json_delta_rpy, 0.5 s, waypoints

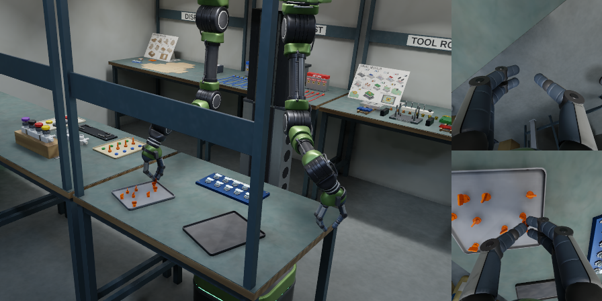R 484 -197 896, -10 4 -99, -96 24 11, 0, tips 0 -8 146, 12 8 147, -12 7 147. L 378 580 911, 0 0 -100, -75 66 0, 24, tips 0 21 145, 12 -20 147, -12 -20 146. Base. Camera 1707 1076 1727, -75 -55 -37, -60 80 4

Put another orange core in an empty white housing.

{"right": {"position": {"x": -113.5, "y": 191.9, "z": 5.2}, "rotation": {"roll": 6.9, "pitch": -1.7, "yaw": 9.0}, "thumb": {"thumb_x": 0.0, "thumb_y": 6.4, "thumb_z": -2.4}, "index": {"index_x": 0.0, "index_y": -5.7, "index_z": -2.1}, "middle": {"middle_x": 0.0, "middle_y": -5.6, "middle_z": -2.0}}, "left": {"position": {"x": -0.4, "y": 0.1, "z": 0.0}, "thumb": {"thumb_x": 0.0, "thumb_y": -0.7, "thumb_z": 0.0}, "index": {"index_x": 0.0, "index_y": -0.6, "index_z": 0.0}, "middle": {"middle_x": 0.0, "middle_y": 0.2, "middle_z": 0.1}}, "base": {"forward": 0.1, "left": 0.0, "turn_left": 0.0}}
